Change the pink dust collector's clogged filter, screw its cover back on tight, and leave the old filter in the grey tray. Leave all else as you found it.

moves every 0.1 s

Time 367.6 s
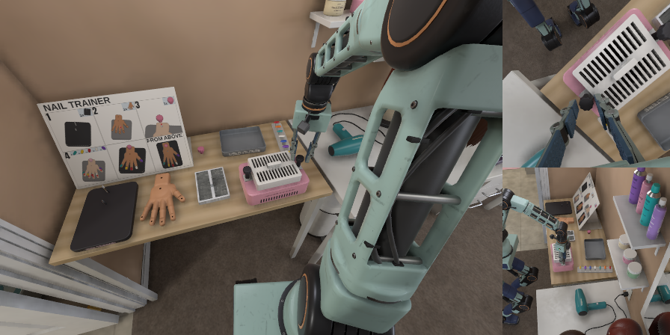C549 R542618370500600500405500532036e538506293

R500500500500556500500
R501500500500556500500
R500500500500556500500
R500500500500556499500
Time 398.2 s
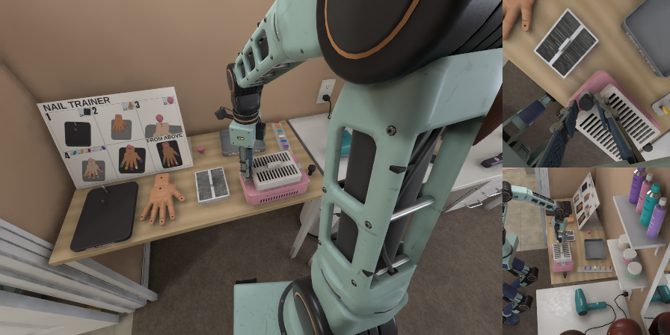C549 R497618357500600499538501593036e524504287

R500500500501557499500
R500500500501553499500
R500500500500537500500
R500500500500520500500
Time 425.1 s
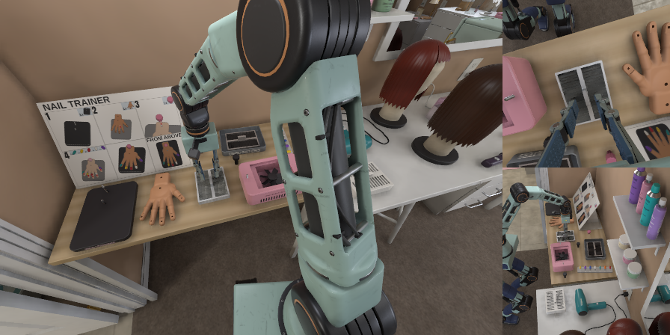C549 R463631361500600500404500474036e510514304

R500509499
R500517499
R500519499
R500515500
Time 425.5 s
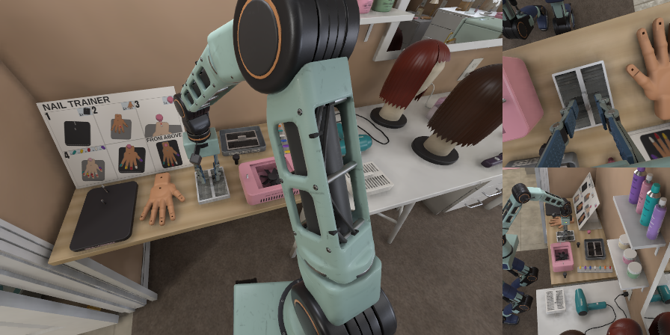C549 R463636361500600500404500473036e509516306

R500509500
hold
R500500499
R500500499500500500464
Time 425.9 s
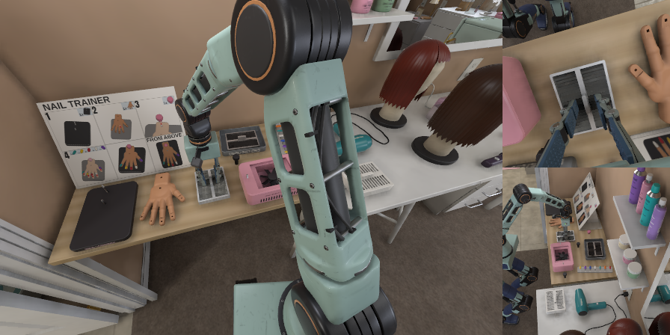C549 R463639361500600500404500473036e509517307

hold
hold
hold
hold
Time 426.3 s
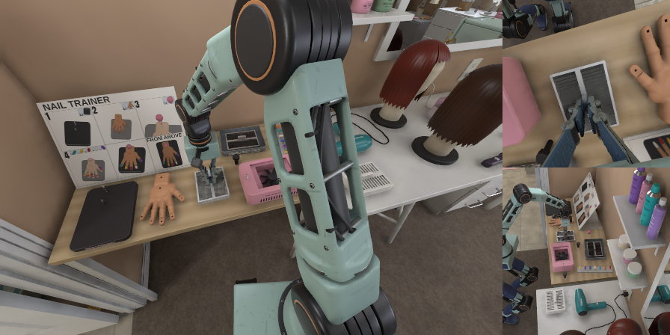C549 R463639361500600500404500473007e508517307

hold
hold
hold
R500489500
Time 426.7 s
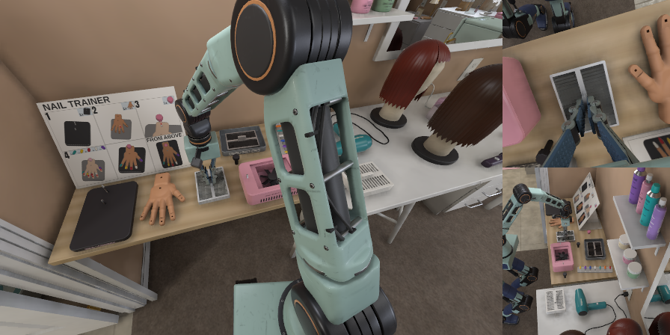C549 R463639361500600500404500473007e508517307

R501475500500499500500
R505461501500492500500
R510453502500484500500
R519451502500475500500
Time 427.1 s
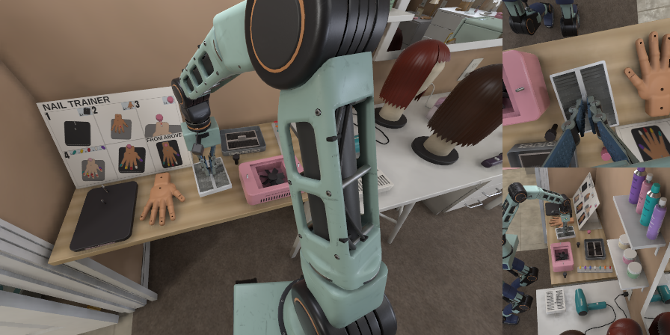C549 R466623361500600501408500462007e513512301

R527454501499467500500
R537463502499464500500
R545473503499464499500
R552485503500463499500
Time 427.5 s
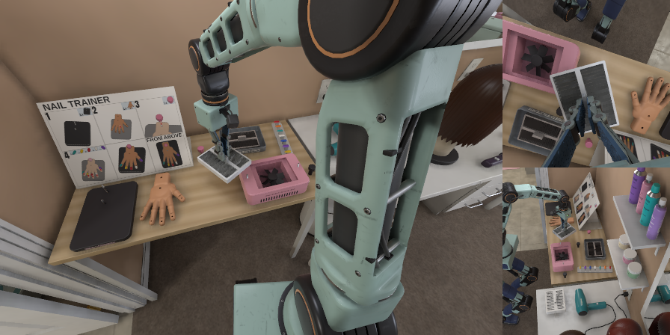C549 R481607362500600500439500421007e523506292

R554494503500463500500
R554503503499464500500
R553510503499463499500
R550517502500463499500
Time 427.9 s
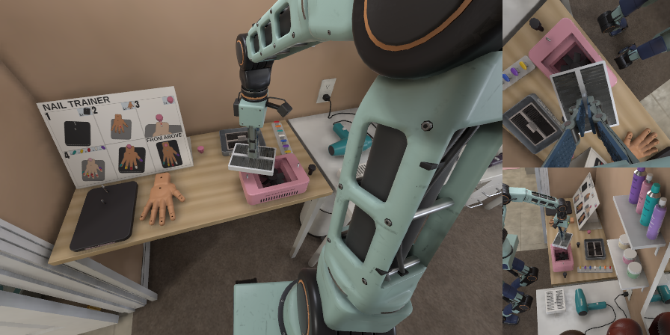C549 R505607363500600499490499401007e530504287

R545520501501465500500
R532521501500476500500
R518518501500488499500
R507511501
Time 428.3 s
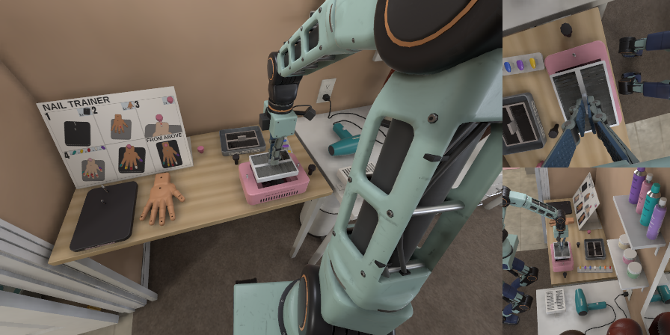C549 R519616363500600499526500403007e534504288

hold
hold
R499500500500499500500
hold
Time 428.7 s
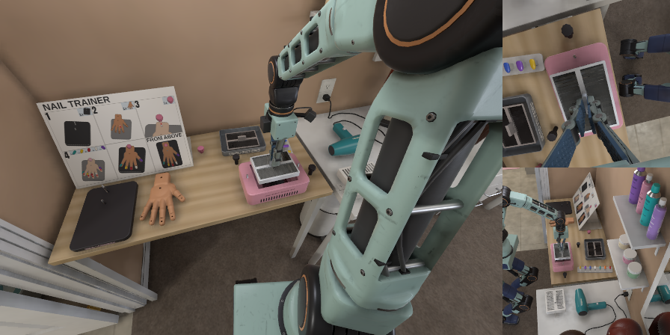C549 R519617364500600500527500404007e534504288

hold
hold
R500501500
R500504500500501500500
R501505500
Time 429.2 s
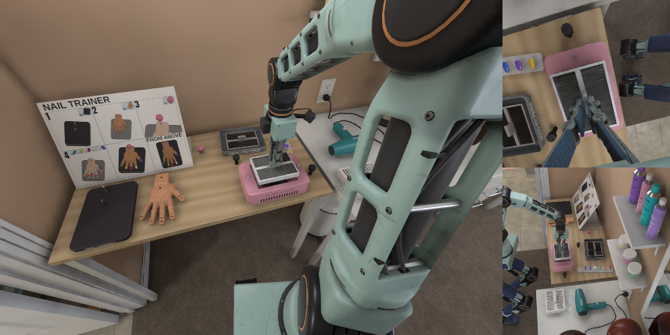C549 R519618363500600500526500404007e534505289

R501505500
R500505500
R500505500
R500504500
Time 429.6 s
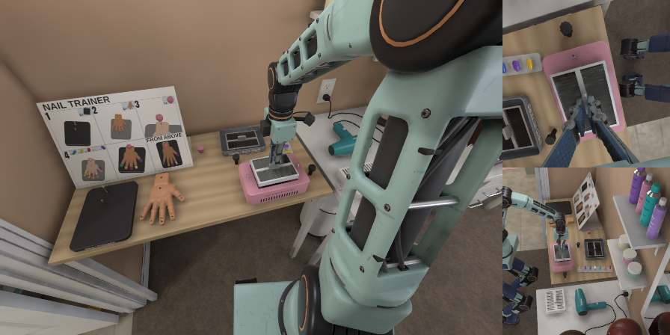C549 R520620364500600500526500404007e534505290

R500504500
R500505500
R500505500
R500505500
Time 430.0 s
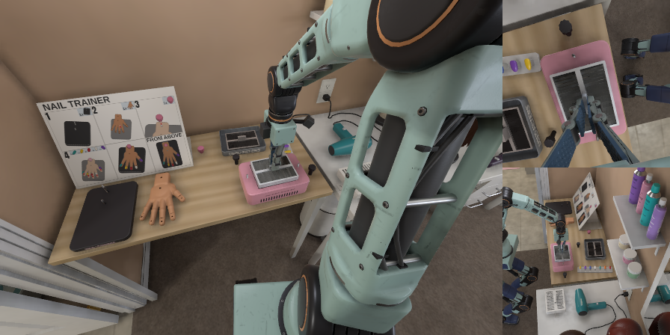C549 R520622364500600500526500404007e534505291

R500505500
R500505500
R500505500
R500505500
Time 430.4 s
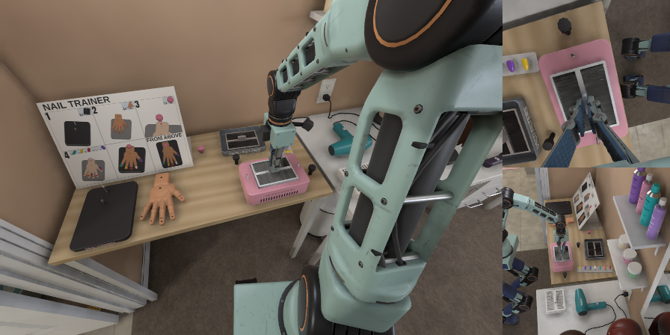C549 R520625364501600500526500404007e535506293

R500504500
R500504500
hold
R500500500
hold
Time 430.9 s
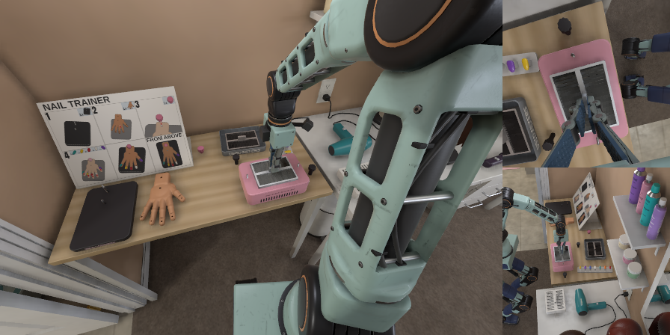C549 R520625363501600500526500404007e535506292

hold
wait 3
R500500500500500501529
hold
hold
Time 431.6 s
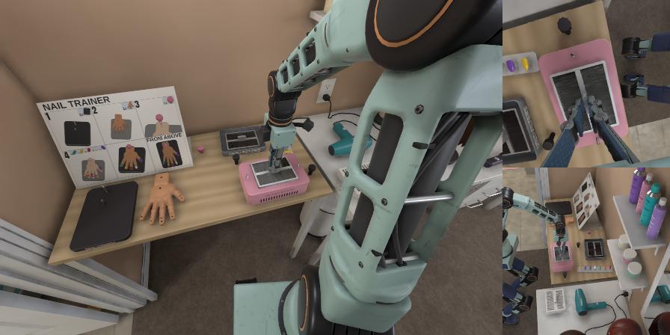C549 R520625364500600500526500404015e535506292

hold
hold
hold
hold
hold
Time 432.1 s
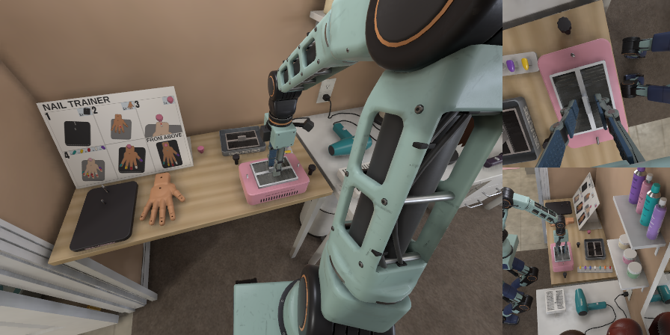C549 R520625364500600500526500404036e535506292

R500492500
R503484500
R515482501
R528486501
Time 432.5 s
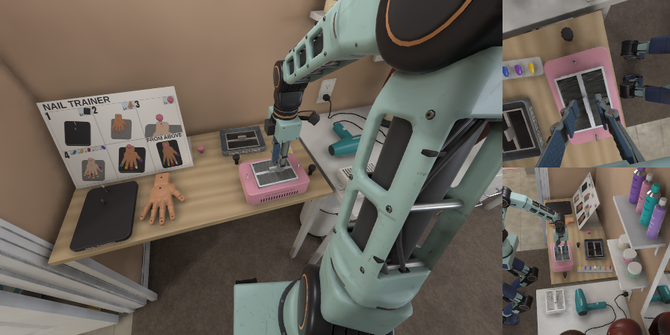C549 R524619364500600500526500404036e535505289

R540490502
R548494502
R553497502
R552499502
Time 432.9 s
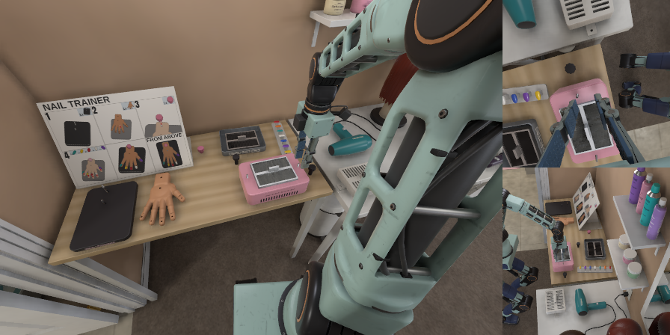C549 R545616364499600500526500404036e539504287

R551501502
R552502502
R552503502
R552504502
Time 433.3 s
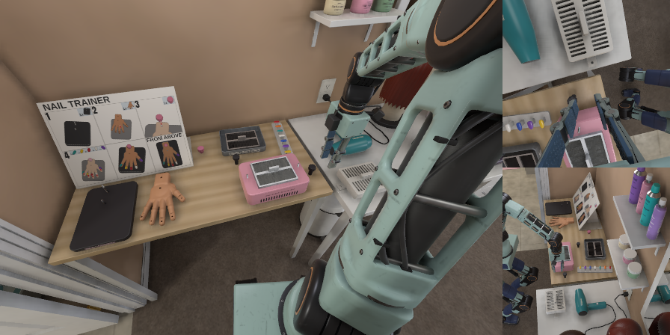C549 R568617365499600500526500404036e546506290

R552506502
R551507502
R551509502
R551511502
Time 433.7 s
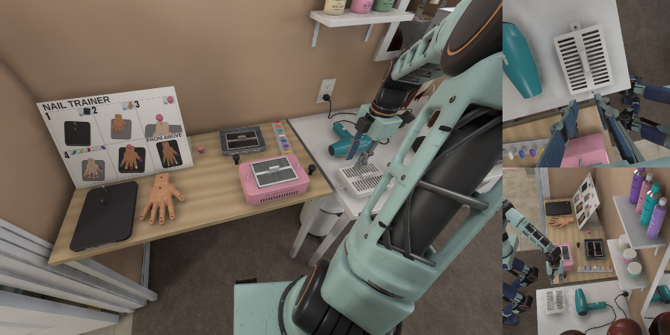C549 R590620366500600500526500404036e555510295

R549515502
R543518502
R531519501
R516516501
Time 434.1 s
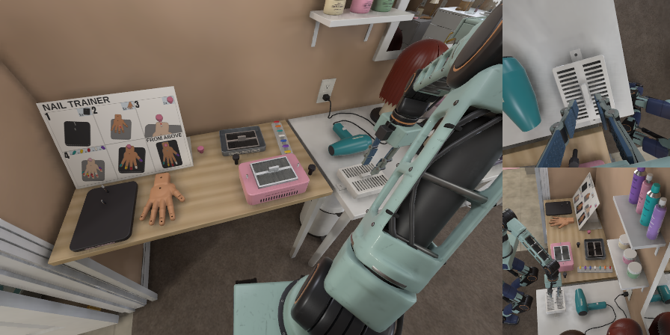C549 R606628366500600499526500404036e565517301

R506510500
hold
hold
hold
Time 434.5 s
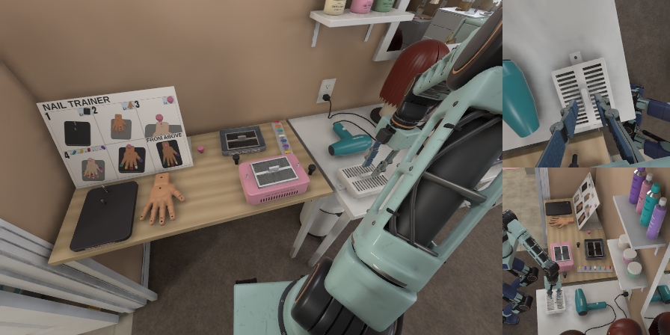C549 R607630366500600500526500404036e566518302

hold
R499508501
R499516501
R500519500
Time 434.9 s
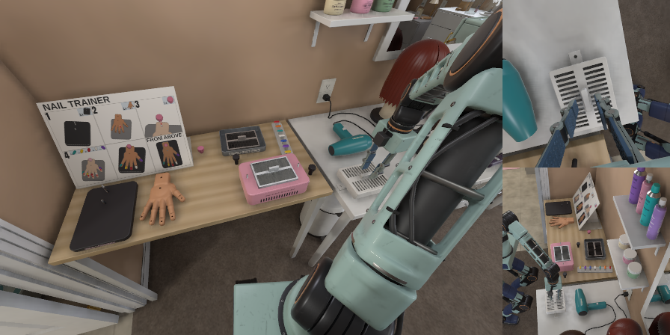C549 R607634366500600500526500404036e567519303

R500516500
R500509500
R500503500
hold
R500500500500500500464
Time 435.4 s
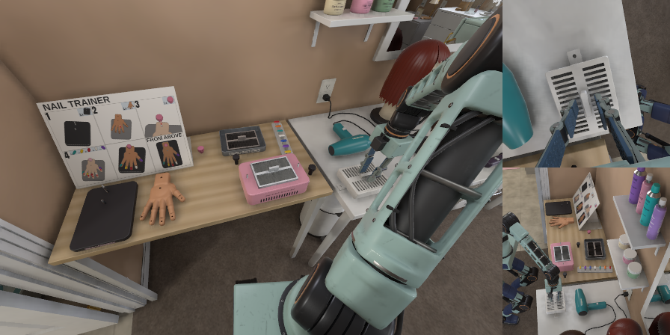C549 R607637366500600500526500404036e568520304

hold
hold
hold
hold
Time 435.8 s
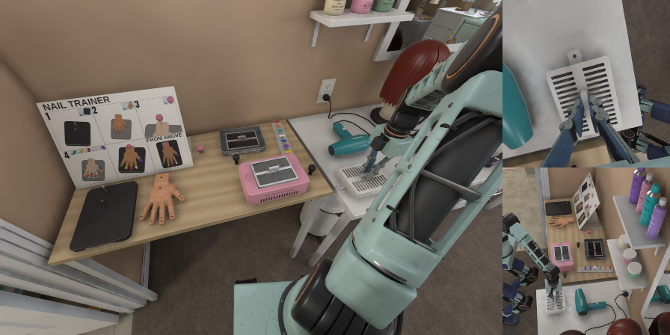C549 R607637366500600500526500404013e568520304

hold
hold
hold
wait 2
R500490500
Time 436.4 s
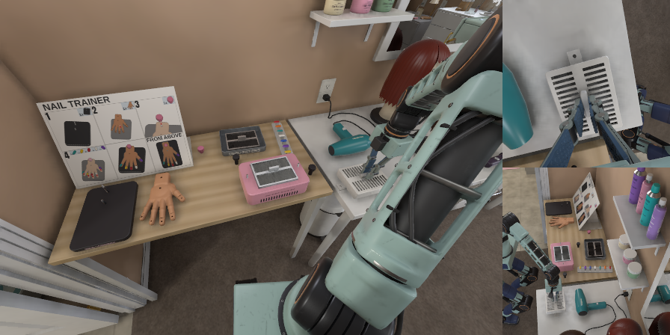C549 R607637366500600500526500404012e568520304

R500478500
R497466500
R492461500
R479462499
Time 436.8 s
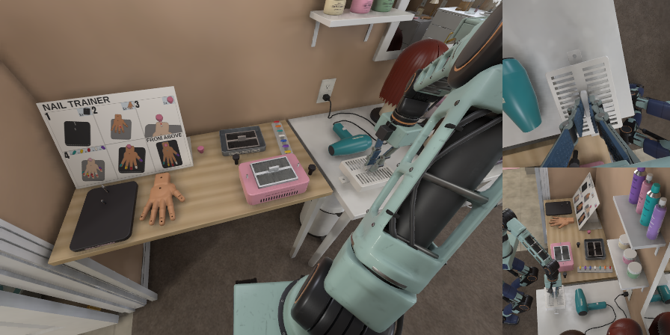C549 R605625366500600500526500404012e564516300

R467467498
R458473498
R454478498
R453483498
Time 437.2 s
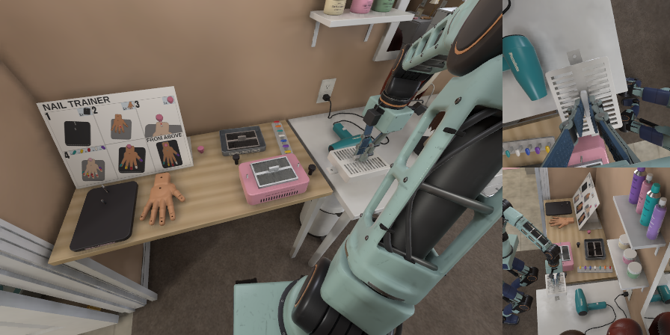C549 R588612366501600500526500404012e553509292

R452486498
R450489498
R449491498
R449492498
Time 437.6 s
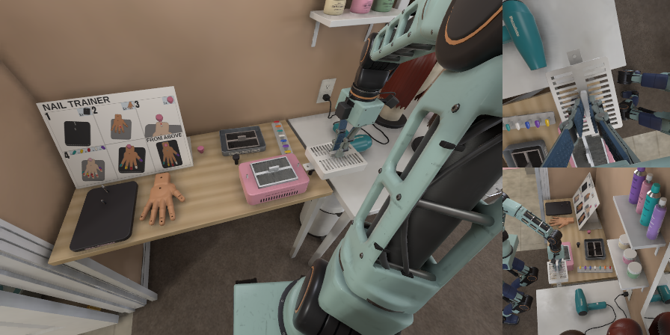C549 R567607365501600500526500404012e544505287

R450494498
R450496498
R449497498
R449499498
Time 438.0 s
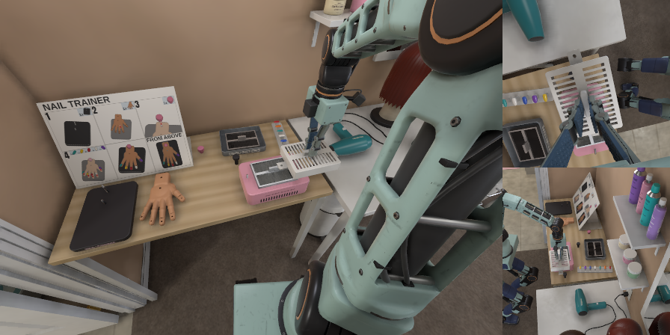C549 R544605364500600500526500404012e538503283

R450501498
R452505498
R457508498
R470511499
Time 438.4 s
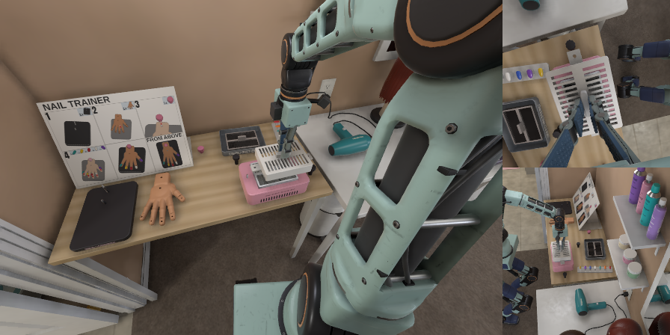C549 R524607364500600500526500404012e535503284

R484512500
R494508500
hold
hold
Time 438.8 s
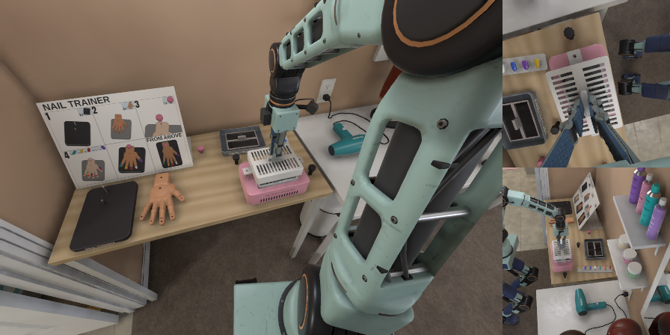C549 R519611364500600500526500404012e534504286

hold
R501501500
R501503500
R501504500500499500500
R500504500
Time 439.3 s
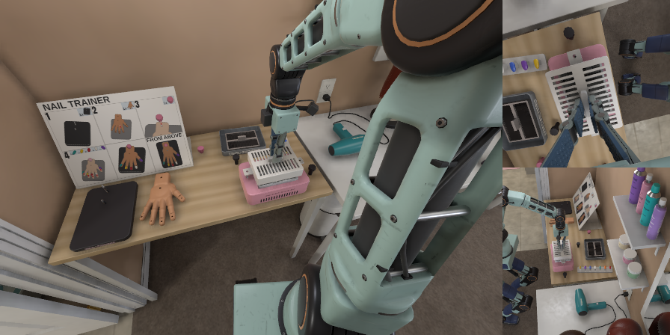C549 R520612364500600500527500404012e534504286

R500504500
R500505500
R500505500
R500505500
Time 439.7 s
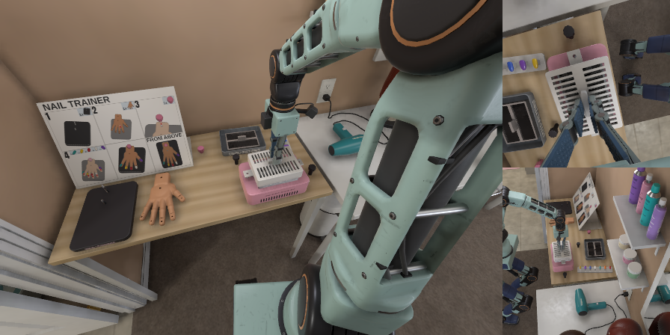C549 R520614364500600500527500404012e534504287

R500505500
R500505500
R500504500
R499504500
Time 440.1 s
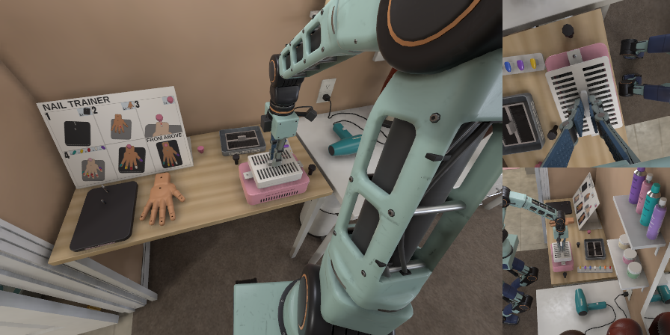C549 R520616364500600500527500404012e535504288

R500505500
R500505500
R500505500
R500505500
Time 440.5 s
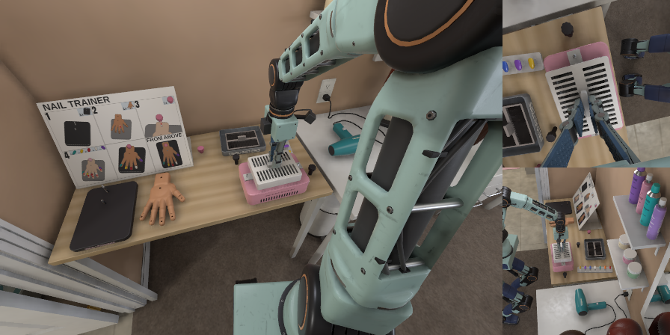C549 R519619364500600500527500404012e535505289

R500504500
R500500500
hold
hold
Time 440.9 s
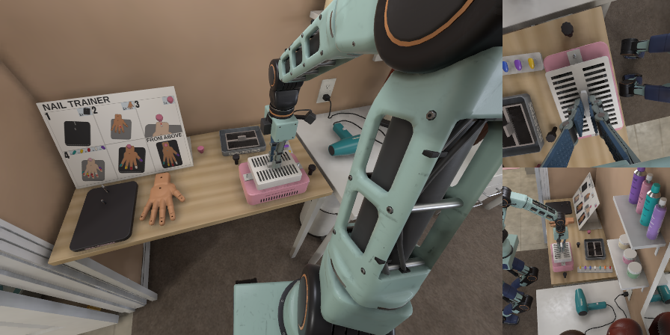C549 R520619364500600500527500404012e535505289

hold
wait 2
R500500500500500500524
hold
hold
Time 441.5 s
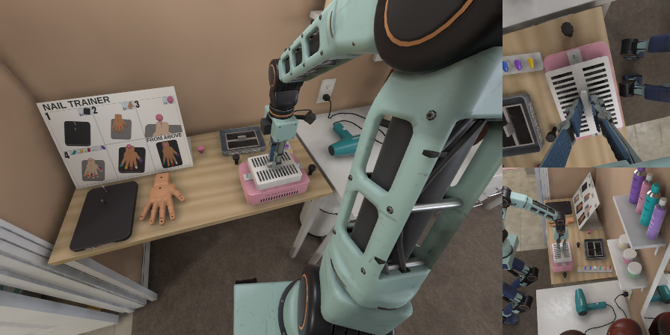C549 R520619363500600500527500404025e535505289

hold
hold
hold
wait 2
R500492500500499500506
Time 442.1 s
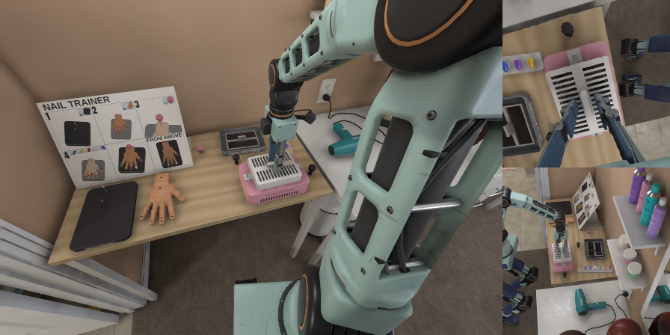C549 R520618363500600500527500404036e535505289

R498483501500496499500
R491479507500489500500
R482482513500482500500
R472489521500479500500
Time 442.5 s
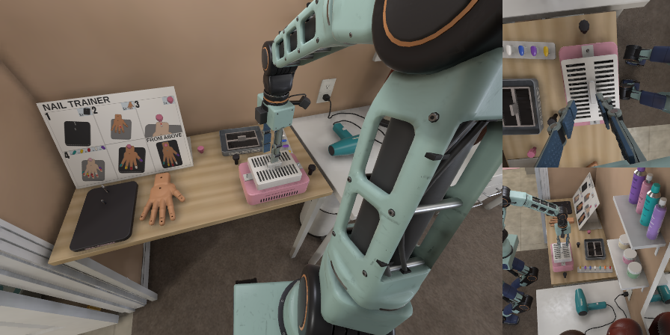C548 R514610367500600500545500411042e534505289

R464497526500479500500
R462505529500479500500
R462510528500479500500
R463515527500480501500
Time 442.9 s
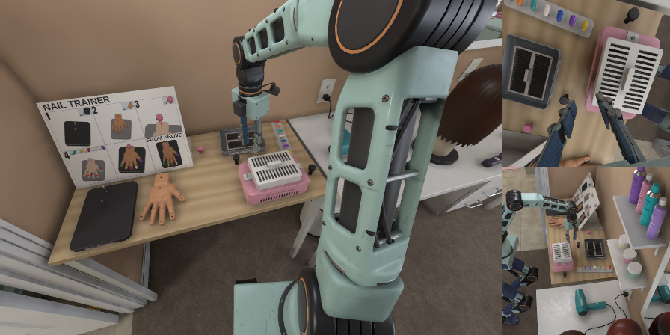C549 R498613380501600499571499430042e532511303

R465520526501480501500
R471527522501479501500
R477530517501479501500
R486528510501479501500
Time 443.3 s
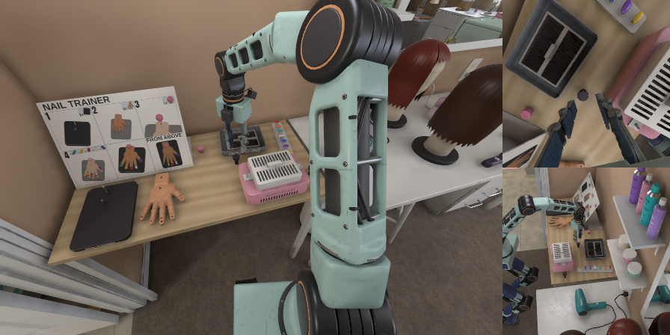C549 R486624388500600499589499455042e528521318

R494520504501481501500
R499510501501488500500
hold
hold
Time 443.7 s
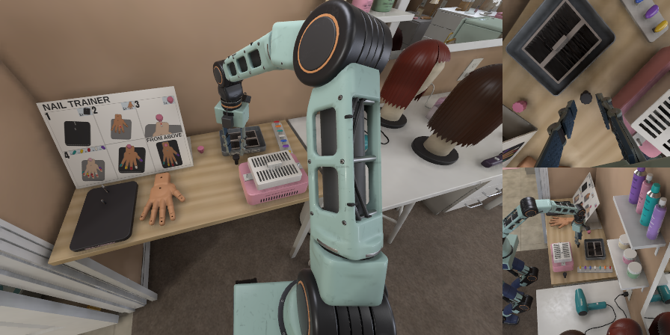C549 R485628389501600500595499469042e528524321

hold
R500508500
R501516500
R501519500
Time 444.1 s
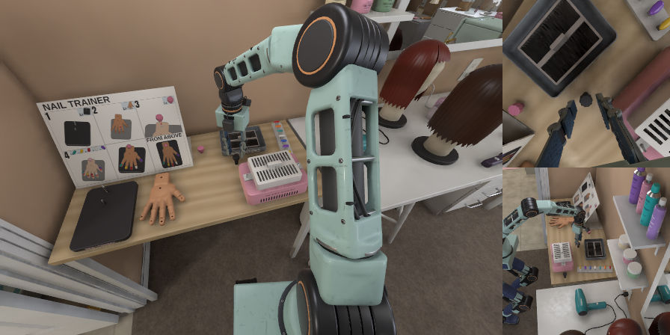C549 R486632389501600500595499469042e528525322

R500516500
R500509500
hold
hold
